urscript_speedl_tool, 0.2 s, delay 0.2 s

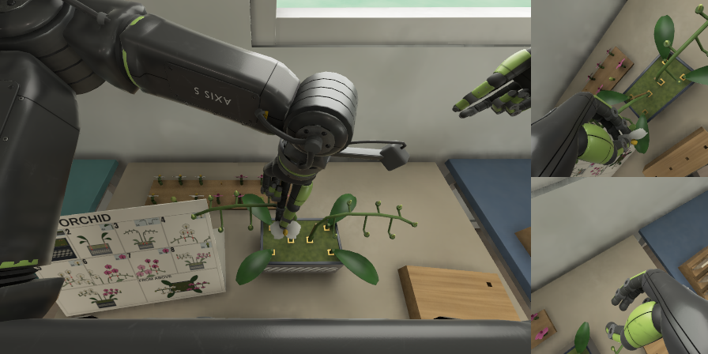R 364 247 335, -55 83 -1, 74 50 44, 25, tips 15 27 124, 23 67 125, 6 67 125, -10 40 66, -21 39 60. L 34 363 166, -21 83 -51, -3 -53 -85, 0, tips 14 -39 124, 24 -52 125, 6 -51 124, -10 -42 59, -22 -41 54. Base. Head 0 54. Camera 682, 0 81 58, 100 0 0

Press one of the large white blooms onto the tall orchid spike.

speedl(in_tool([0.000, 0.000, 0.000, 0.00, 0.00, 0.00]), a=5) # right
rq_move(189) # right
set_thumb([0.000, 0.000, 0.000]) # right
set_index([0.000, 0.000, 0.000]) # right
set_middle([0.000, 0.000, 0.000]) # right
set_ring([0.000, 0.000, 0.000]) # right
set_little([0.000, 0.000, 0.000]) # right
speedl(in_tool([0.004, -0.010, 0.019, 0.00, 0.00, 0.00]), a=5) # left
rq_move(254) # left
set_thumb([0.000, 0.000, 0.000]) # left
set_index([-0.003, 0.005, 0.003]) # left
set_middle([0.000, 0.000, 0.000]) # left
set_ring([0.000, -0.002, -0.005]) # left
set_little([-0.001, 0.000, -0.005]) # left
set_base([0.000, 0.000, 0.00])
set_head([0.00, 0.00])
